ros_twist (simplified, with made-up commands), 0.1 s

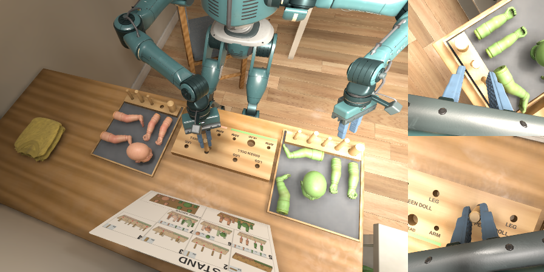R 571 37 107, 33 18 -93, 50 -87 0, 15. L 413 462 124, 27 26 -93, 71 -71 0, 36. Base. Camera 832 176 755, -39 -21 -90, -32 95 -8

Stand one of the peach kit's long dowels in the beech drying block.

right_twist: {linear: {x: 0.006, y: 0.000, z: -0.016}, angular: {x: 0.03, y: -0.03, z: 0.00}}
right_gripper: {position: 0.000}
left_twist: {linear: {x: 0.000, y: 0.000, z: 0.000}, angular: {x: 0.00, y: 0.00, z: 0.00}}
left_gripper: {position: 0.036}
cmd_vel: {linear: {x: 0.000, y: 0.000}, angular: {z: 0.00}}
